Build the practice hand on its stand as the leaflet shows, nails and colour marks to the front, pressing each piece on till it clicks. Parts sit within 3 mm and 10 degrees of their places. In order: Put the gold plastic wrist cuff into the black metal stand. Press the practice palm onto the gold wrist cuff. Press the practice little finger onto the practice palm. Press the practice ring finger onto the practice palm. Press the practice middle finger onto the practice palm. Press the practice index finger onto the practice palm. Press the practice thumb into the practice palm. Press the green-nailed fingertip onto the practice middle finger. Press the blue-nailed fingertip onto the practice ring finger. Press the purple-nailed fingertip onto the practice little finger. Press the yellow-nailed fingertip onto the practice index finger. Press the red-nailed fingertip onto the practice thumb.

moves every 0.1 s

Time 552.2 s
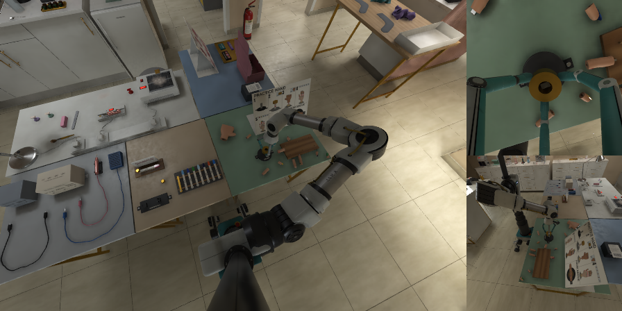C567 R553734361501600498585498447047t500472698i526516699m474516699e611618311

R500522499e498512509
R500523499e498513509
R500522499e497512509
R500518498e498510507
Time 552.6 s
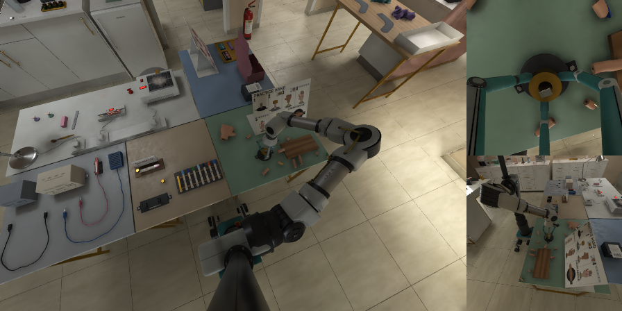C567 R553741361502600498585497447047t500472698i526516699m474516699e609621314

R499513499e499508505
hold
hold
hold
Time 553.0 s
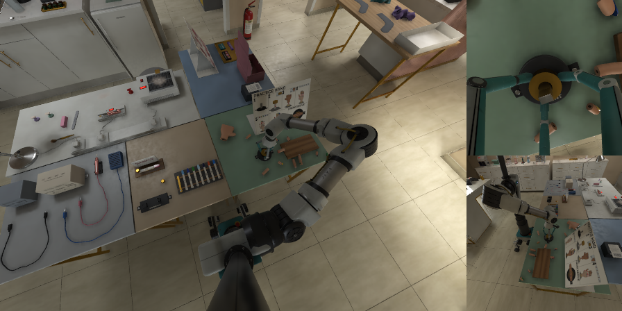C567 R553744361502600498585498447047t500472698i526516699m474516699e609622315

R500499499t500519495i473484490m527484490
R500498499t500506499i491495498m509494498
Rt500499500i501500500m499500500
Rt500499500i501501500m499501500
Rt500499500i501501500m499501500
Rt500498500i502501500m499501500
R499498498t500494500i505502500m496503500
Rt500491500i506503500m494504500
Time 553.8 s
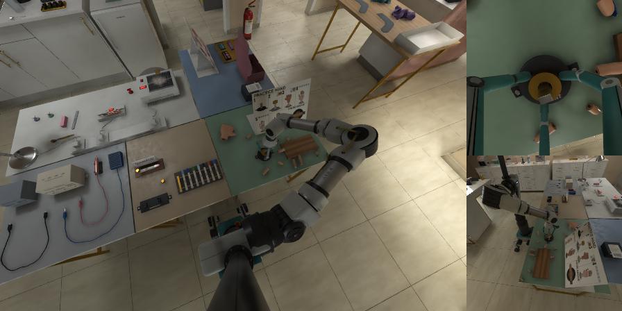C567 R553744361501600498585498447056t500467699i530518699m470518700e609622315

Rt500493501i505502500m495502500
Rm497501500
R499495499
R499489499
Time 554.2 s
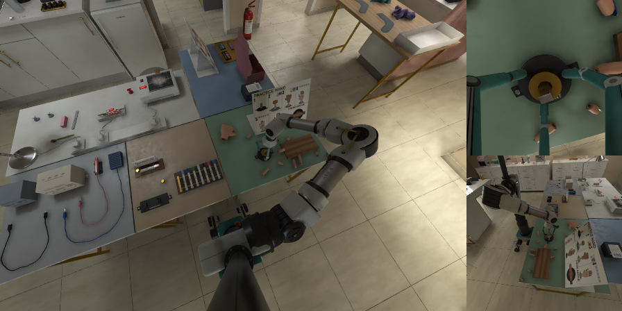C567 R553744361501600498585498447068t500460700i535520699m465520699e609622315

R499478499
R500467499
R500454499
R500442499
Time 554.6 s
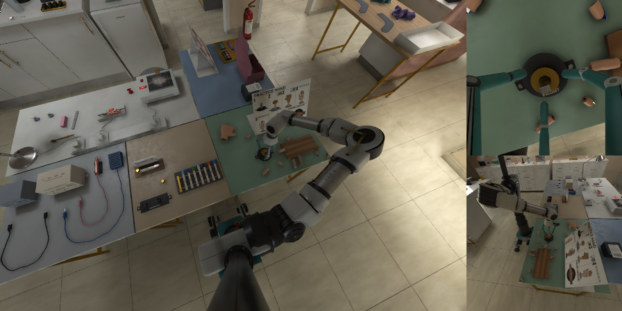C567 R553735361501600498585498447068t500460700i535520699m465520699e611619311

R499431498
R499424498
R499428498
R499440498
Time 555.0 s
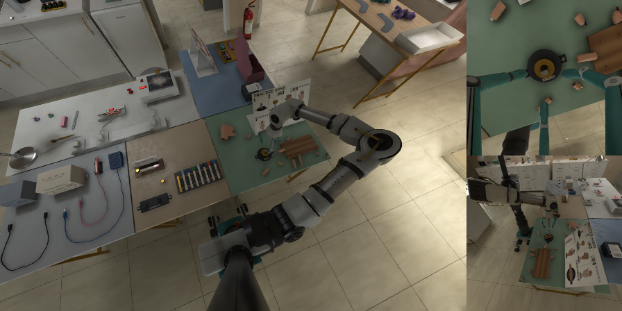C567 R553713361501600499585498447068t500460700i535520699m465520699e614613304

R499459499
R499477499
hold
hold
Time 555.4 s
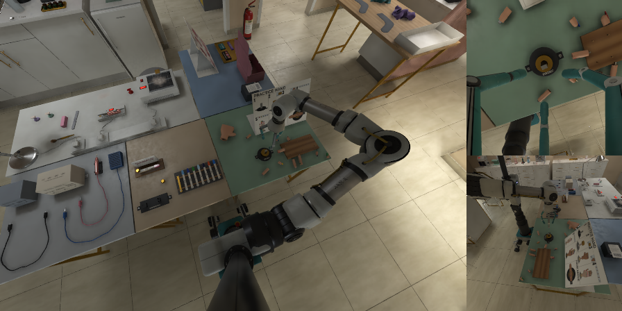C567 R553703361501600498585498447068t500460700i535520699m465520699e614610301

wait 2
R500498499
R501498499500501500500
R503498498500502500500
R507498498501504500500
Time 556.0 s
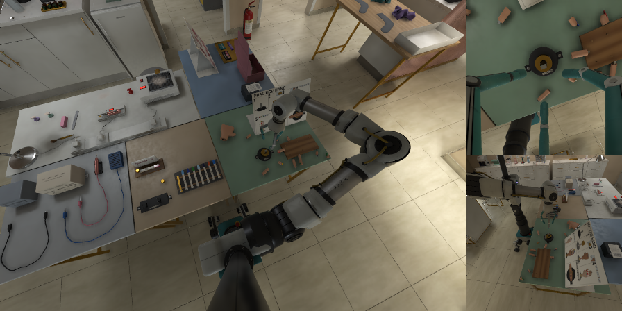C567 R553703361501600498584498446068t500460700i535520699m465520699e614610301

R510498498501506500500
R514497498501509501500
R516497497501511501500
R519498497501513501500
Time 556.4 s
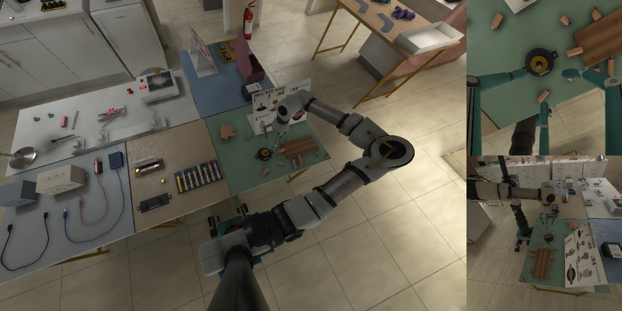C567 R558702361500600499578499438068t500460700i535520699m465520699e617612298

R521499496500514501500
R522500495500516502500e517514484
R522501494500517503500
R521503492500519503500
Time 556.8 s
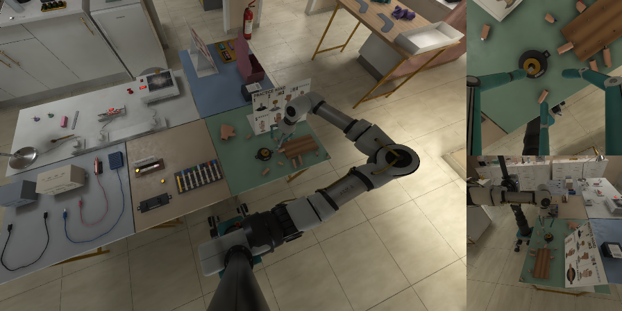C567 R565703360497600499566501425068t500460700i535520699m465520699e623616293

R520505492499519504500
R518507492498520504500
R515509491498520505500
R511511491497521505500e517533487
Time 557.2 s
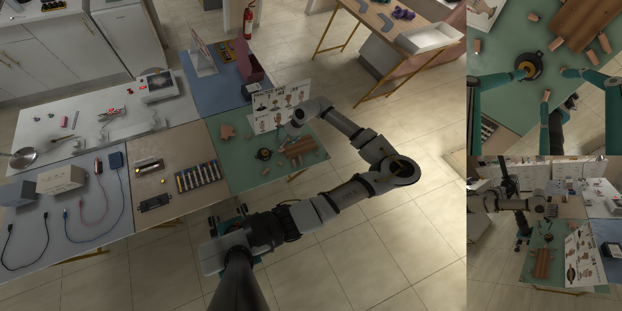C567 R570705357491600499548503412068t500460700i535520699m465520699e629624287

R507514490496521505500e515537491
R502516491496520505500e513540494
R496517492495519506500e510540497
R490517493495518506500e507540501
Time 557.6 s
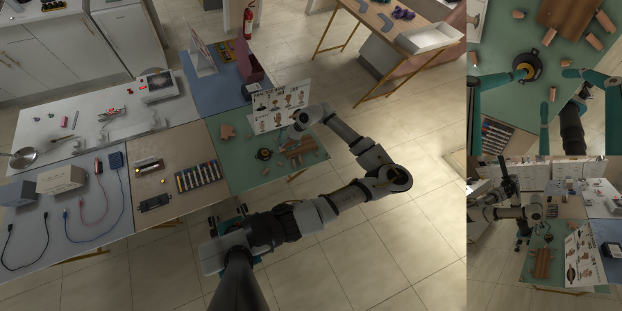C567 R570711355484599497527501404068t500460700i535520699m465520699e633635284

R484517494494517506500e504543506
R479517496494516505500e501541510
R474516497494514504500e497539515
R469514498494513503500e494536518
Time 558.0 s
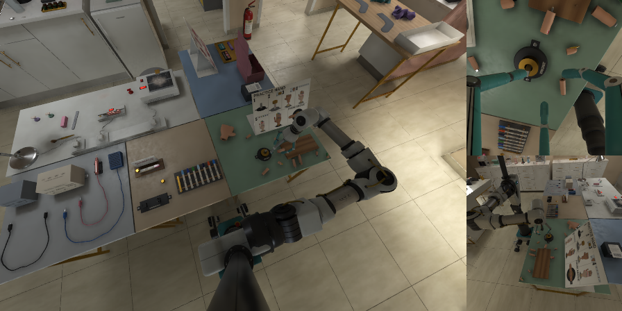C567 R563716354478597494509496401068t500460700i535520699m465520699e634648287

R465512498494511503500e491533522
R463509500494510502500e489529524
R461505500495509501500e486524526
R460503502495508499500e483519530
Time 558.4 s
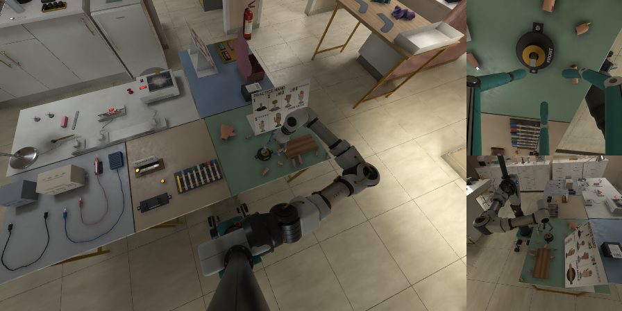C567 R552720354475596490498489401068t500460700i535520699m465520699e630659294

R459500502496507498500e481514531
R460497502497507496500e479509532
R462495502498506495500e479504531
R464493501499506495500e478499530
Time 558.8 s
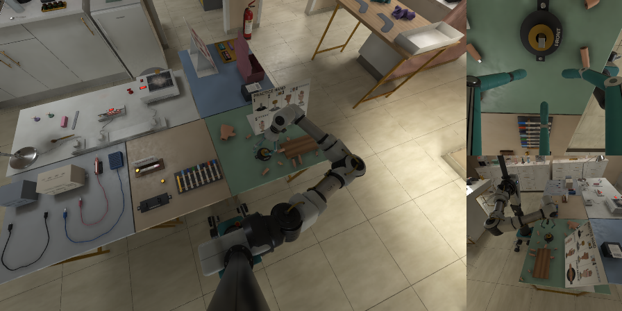C567 R540720354478597488490486402068t500460700i535520699m465520699e624663305

R467492502500505494500e478496529
R470490502501505493500e480492526
R473488502502505493500e479489525
R475488503503504493500e481487522
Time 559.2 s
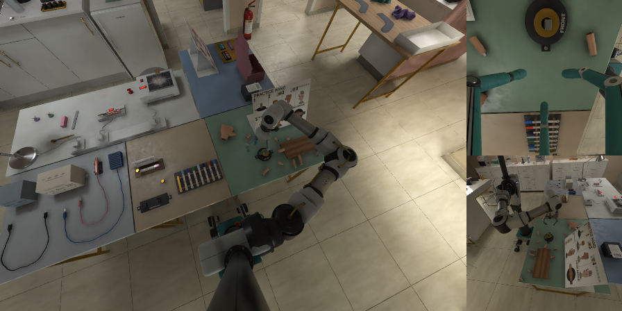C567 R531717355484598490483488402068t500460700i535520699m465520699e617661314

R478487503503504493500e482485520
R482488503503504492500e483484518
R485487503504504493500e483484516
R487488503504504493500e486485513
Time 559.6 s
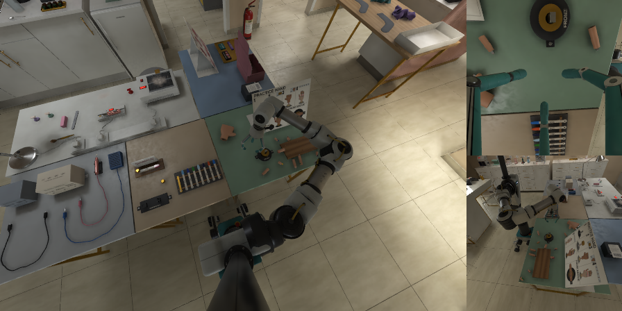C567 R526713357492600494478493403068t500460700i535520699m465520699e610656321

R489489503504504494500e487486511
R491490502503503494500e488487510
R493491502503503495500e491488507
R495492501503502496500e495490504
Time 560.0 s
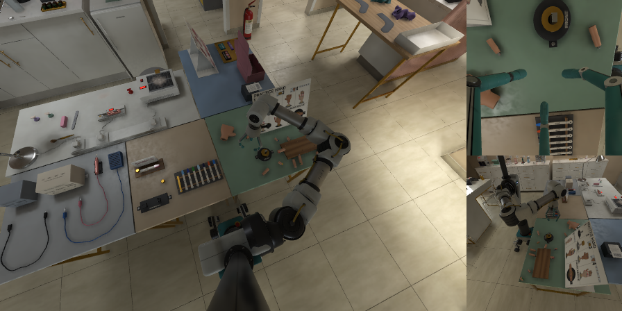C567 R524711358498600498474498403068t500460700i535520699m465520699e606651325

R496494500
R497496499502501498500
R498497500501501499500
hold
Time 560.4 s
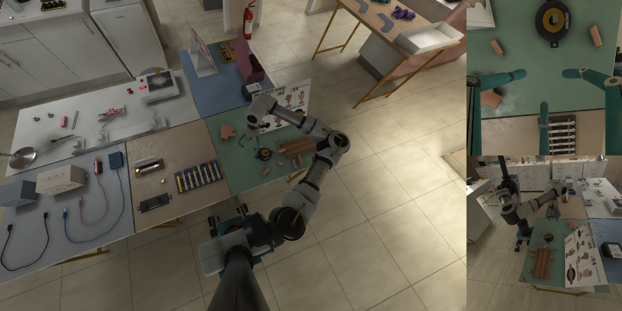C567 R523709359500600500473500404068t500460700i535520699m465520699e604649326

hold
hold
R495497507t500498500i502501500m498501500
R488497518t500492500i507504500m493504500
R478499536t500487500i511506500m489506500
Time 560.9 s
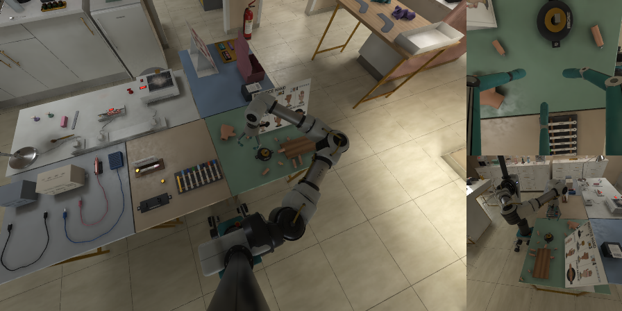C567 R522709361500600500473500404074t500456700i537522699m463522700e603649327

R469504551t500484500i514508500m486508500
R464511562t500484500i515508500m485508500
R462517565t500485500i514508500m486508500e447503528
R462522566t500490500
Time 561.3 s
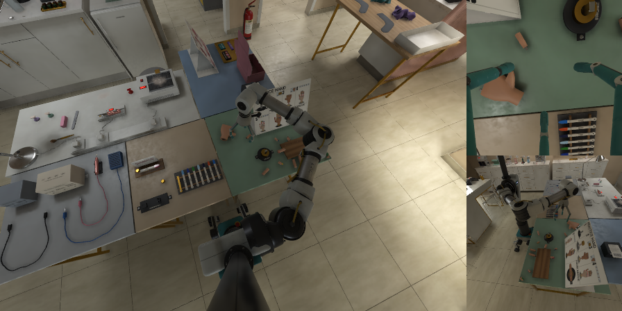C567 R512712379500600499473499404117t500435700i556532699m444532700e588649336

R462526565
R462530564
R463534563
R465539561
